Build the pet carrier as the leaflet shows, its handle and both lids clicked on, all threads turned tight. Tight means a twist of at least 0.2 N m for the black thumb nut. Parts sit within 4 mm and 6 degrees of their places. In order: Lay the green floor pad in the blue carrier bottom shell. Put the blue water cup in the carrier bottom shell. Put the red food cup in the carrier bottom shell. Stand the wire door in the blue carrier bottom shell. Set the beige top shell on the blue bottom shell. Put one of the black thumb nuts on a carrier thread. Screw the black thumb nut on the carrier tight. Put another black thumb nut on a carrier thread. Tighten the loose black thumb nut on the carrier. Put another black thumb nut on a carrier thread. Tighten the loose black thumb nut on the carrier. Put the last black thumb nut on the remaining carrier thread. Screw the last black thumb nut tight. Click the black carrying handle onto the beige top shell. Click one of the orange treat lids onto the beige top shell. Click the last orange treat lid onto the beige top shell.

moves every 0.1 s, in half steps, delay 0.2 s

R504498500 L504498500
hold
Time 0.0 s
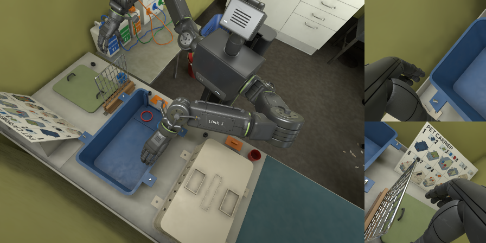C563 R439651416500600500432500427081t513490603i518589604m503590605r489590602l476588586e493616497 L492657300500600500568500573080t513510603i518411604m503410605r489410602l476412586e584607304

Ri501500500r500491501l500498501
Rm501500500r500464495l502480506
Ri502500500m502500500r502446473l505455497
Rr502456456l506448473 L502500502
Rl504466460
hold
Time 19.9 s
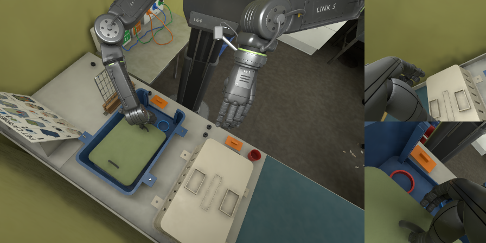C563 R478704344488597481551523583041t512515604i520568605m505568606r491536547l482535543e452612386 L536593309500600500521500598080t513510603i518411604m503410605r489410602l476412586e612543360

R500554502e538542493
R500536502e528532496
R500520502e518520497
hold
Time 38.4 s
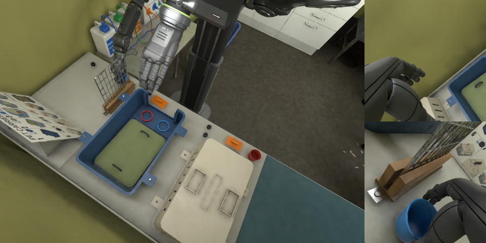C563 R435717428500600500473500404074t513496604i520583606m506582605r492533556l482532550e465637510 L492587327500600500551500586080t513510603i518411604m503410605r489410602l476412586e581538352

Rt500504500i500498500m500498500
Rt500510500i500492500m500492500
Rt500513500i500489500m500488500
Rt500507500i500489500m500488500
Rt500506500i500496500m500495500
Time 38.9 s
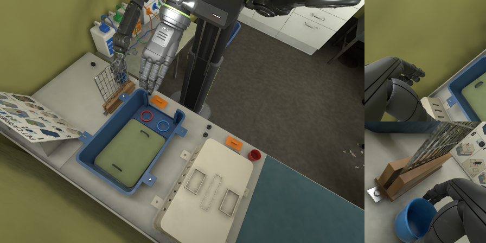C563 R435717428500600500473500404063t513502604i520577606m506578606r492533556l482532550e465637510 L492587327500600500551500586080t513510603i518411604m503410605r489410602l476412586e581538352

Ri500501500m500500499
Rt500511500i500499500m500498499r500500499l500501499
Rt500516499i499495500m499494499r500500497l500500498
R502498500t501516499i499492500m499492499
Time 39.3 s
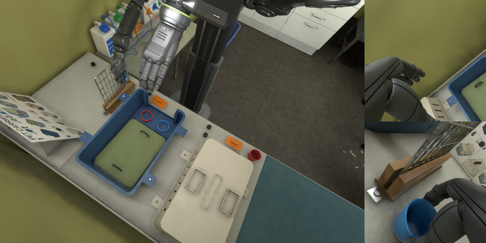C563 R435717428500600500473500404054t513506604i520573606m506573605r492533556l482533550e465637510 L492587327500600500551500586080t513510603i518411604m503410605r489410602l476412586e581538352

R502490500i499491500m500491499l501500498
R502476500r500500498l501500498
R502448500r500500498
R502420498t501516498r500500498l500500498
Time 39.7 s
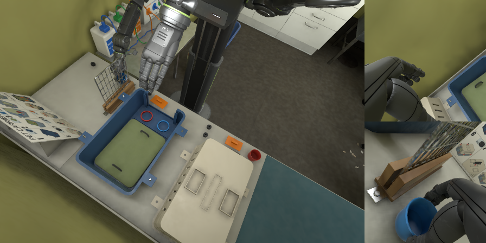C563 R435717428500600500473500404052t513508605i520573606m505572605r492533553l483533548e465637511 L492587327500600500551500586080t513510603i518411604m503410605r489410602l476412586e581538352

R495392488
R486374475r500500498l500500498
R475368456
R466368440
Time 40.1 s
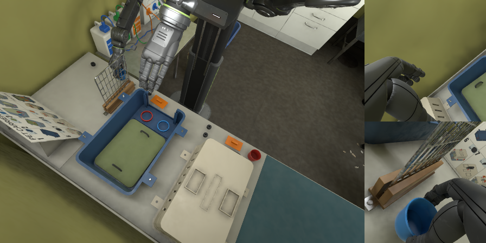C563 R434703427500600500473500404052t513508605i520573606m505572605r492533551l483533546e463632515 L492587327500600500551500586080t513510603i518411604m503410605r489410602l476412586e581538352

R457372427r499501498l500501499
R452374419
R452376413
R454376411
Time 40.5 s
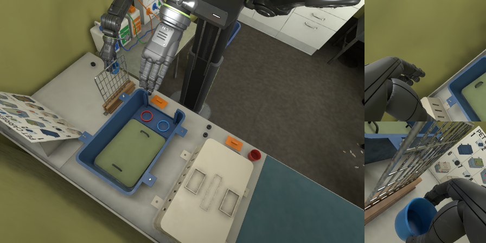C563 R427679415500600501473501404052t513508605i520573606m505572605r492534548l482534544e452628509 L492587327500600500551500586080t513510603i518411604m503410605r489410602l476412586e581538352

R458376413t500515498r500501499l500501499e436490408
R462376412e439486402
R476382407e435468400
R491392402e433452400
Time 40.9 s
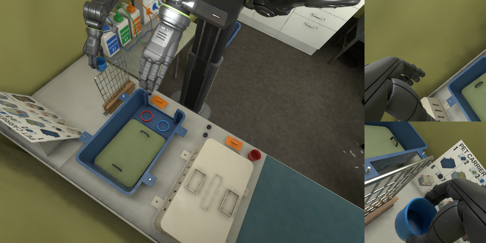C563 R419659400500600501473501404052t513508604i520573606m505572605r492535547l482535543e440626495 L492587327500600500551500586080t513510603i518411604m503410605r489410602l476412586e581538352

R521414398498500500500e443450400
R551438396e459460401
R585468400e471470404
R610494408e482476409
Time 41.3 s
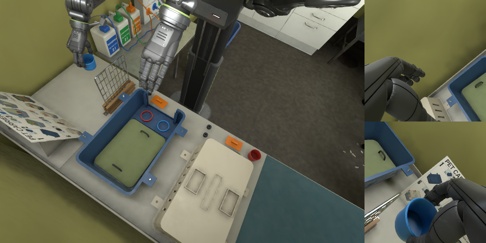C563 R419645386500600501473501404052t512508604i520573606m505572605r492535547l482535543e430619478 L492587327500600500551500586080t513510603i518411604m503410605r489410602l476412586e581537352

R623524421e490484418
R626548433e505504425
R621576448e524532434
R615594456e540554443
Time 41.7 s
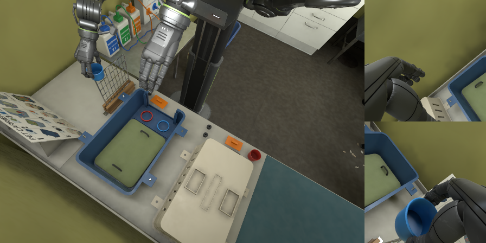C563 R438646369500600501473501404052t512508604i520573606m505572605r492535547l482535543e428616464 L492587327500600500551500586080t513510603i518411604m503410605r489410602l476412586e581538352

R612606464
R612610468
R613610474
R613610476
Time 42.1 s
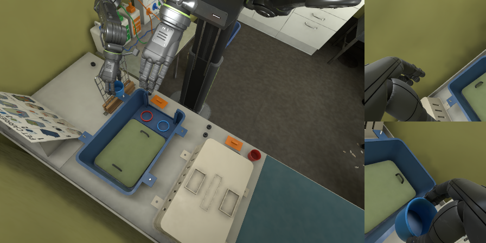C563 R456663362500600501473501404052t512508604i520573606m505572605r492535547l482535543e436625455 L492587327500600500551500586080t513510603i518411604m503410605r489410602l476412586e581537352

R615608478
R615608480
R615608482
R615606484e586550464
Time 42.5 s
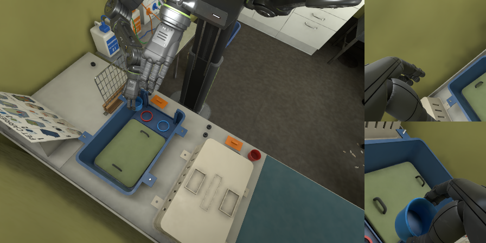C563 R475681358500600501473500404052t512508604i520573606m505572605r492535547l482535543e448637449 L493587327500600500551500586080t513510603i518411604m503410605r489410602l476412586e581537352

R611600486t502516498r500501500
R601590489
R580570493
R556550494
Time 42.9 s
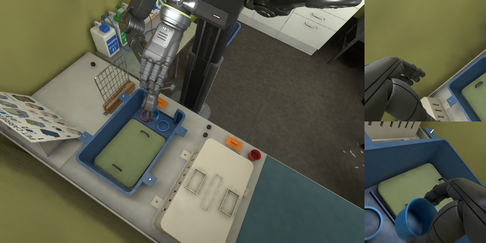C563 R493699355500600500473500404051t513508604i520573606m505572605r492535547l482535543e462645443 L493587327500600500551500586080t513510603i518411604m503410605r489410602l476412586e581538352

R530526498
R514512501
hold
hold
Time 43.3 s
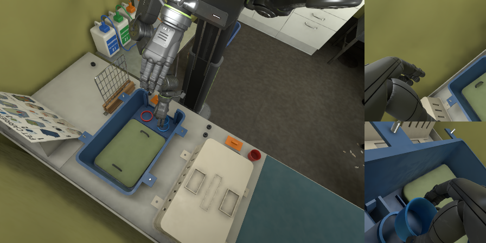C563 R500705354500600500473500404051t513508604i520573606m505572605r492536547l482535543e469647441 L493587327500600500551500586080t513510603i518411604m503410605r489410602l476412586e581538352

R500498502
hold
hold
hold
R498498502t500515498
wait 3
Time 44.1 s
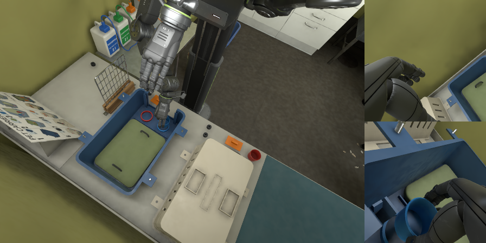C563 R500705354500600500473500404052t513508604i520573606m505572605r492536547l482535543e469647441 L493587327500600500551500586080t513510603i518411604m503410605r489410602l476412586e581538352

R498508502
R498520504502500498500
R498534504
R500542504
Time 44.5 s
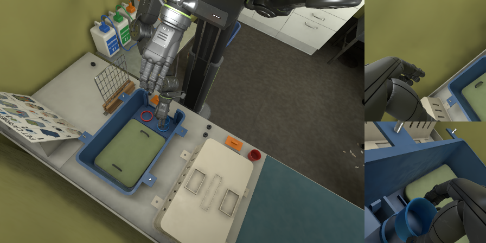C563 R500707354500600500473500404052t513508604i520573606m505572605r492536547l482535543e469647441 L493587327500600500551500586080t513510603i518411604m503410605r489410602l476412586e581538352

R500544502
R500538502
R500528502
R500520502
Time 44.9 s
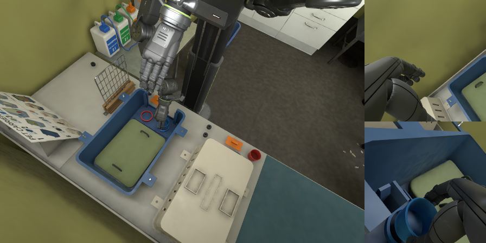C563 R500713354501600501473501404052t513508604i520573606m505572605r492536547l482535543e472648441 L493587327500600500551500586080t513510603i518411604m503410605r489410602l476412586e581538352

hold
hold
hold
hold
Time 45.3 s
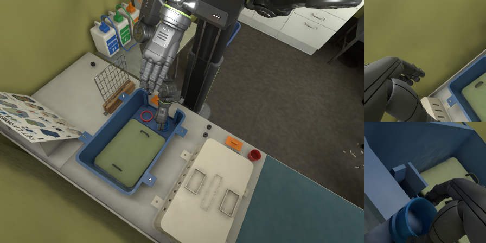C563 R500716354501600501473501404052t513508604i520572606m506572605r492536547l482535543e473648441 L493587327500600500551500586080t513510603i518411604m503410605r489410602l476412586e581538352

hold
Li501500500r500507501l500501501
Lm501500500r500532497l501517506
Li502500500m502500500r501553476l505544499
Lr502547460l506553476
Lr501524458l504536460
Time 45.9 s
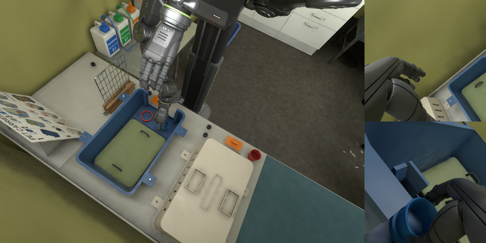C563 R500716354501600501473501404052t513508604i520572606m506572605r492536547l482535543e473648441 L493587327500600500551500586080t513510603i519411604m505410605r491454591l480443590e581538352

hold
Lr500500493l500500485
Lr501500498l501500498
Rt500508500i500496500m500496500 Lr501500498l501500498
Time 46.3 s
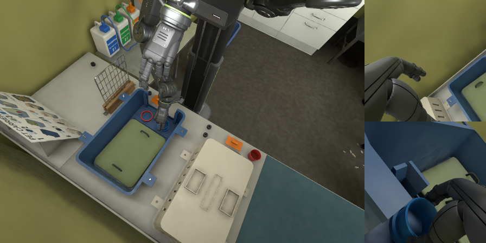C563 R500716354501600501473501404052t513508604i520572606m506572605r492536547l482535543e473648441 L493587327500600500551500586080t513511603i520411604m505410605r491466557l482467553e581538352

Rt500501500i500500501m500499500 Lr500500498
Rt500499500i500501500m500501500
Rt500499500i500502500m500502500 Ll500500499
Rt500498500i500502500m500502500
Rt500498500i500503500m500503500
Rt500493500i500505500m500505500r500500502l500500502
Rt500494500i500503499r500499503l500499503
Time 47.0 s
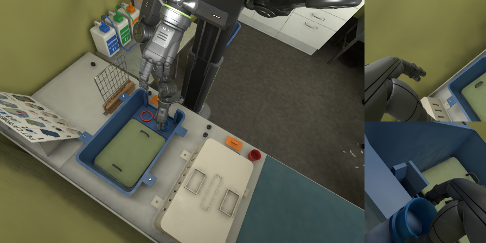C563 R500716354501600501473501404057t513505604i520575606m506574605r492536547l482535543e473648441 L493587327500600500551500586080t513511603i520411604m505410605r491467556l482467550e581538352

Rt500496500r500498504l500498505
Rr500499505
R500494502r500500503l500500502
R500484502r500501503l501500501
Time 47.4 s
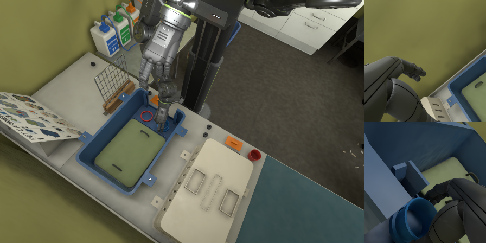C563 R500716354501600501473501404066t513500604i520578605m506579605r492534551l482533547e473648441 L493587327500600500551500586080t513511603i520411604m505410605r491467556l482467550e581538352

R500468502r500500502l501500501e482492497
R500450502l501500502
R500444504
R500448504r500500501l500500501
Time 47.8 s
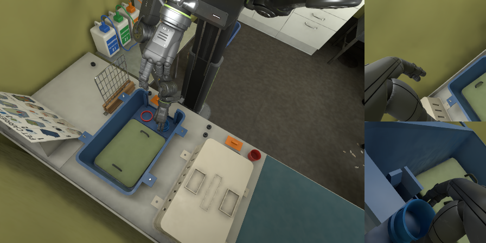C563 R500712354501600501473501404067t513499604i520579605m506579605r492534555l482533549e471648441 L493587327500600500551500586080t513511603i520411604m505410605r491467556l482467550e581538352

R500464502
R500480502
hold
hold
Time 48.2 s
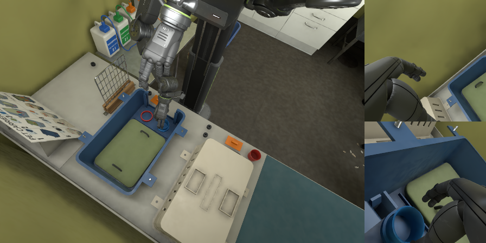C563 R500706354501600501473501404067t513499604i520579605m506579605r492534555l482533550e468647441 L493587327500600500551500586080t513511603i520411604m505410605r491467556l482467550e581538352

hold
hold
Le495482512
Le490464527
L500498504e487452539
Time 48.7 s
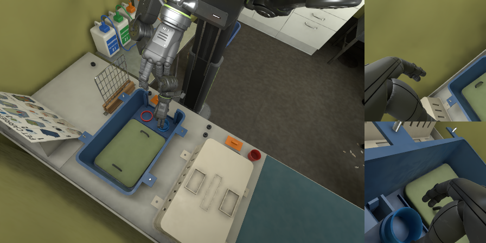C563 R500705354501600501473501404067t513499604i520579605m506579605r492534555l482533550e468647441 L493587327500600500551500586080t513511603i520411604m505410605r491467556l482467550e581537352

Le485454539
hold
hold
hold
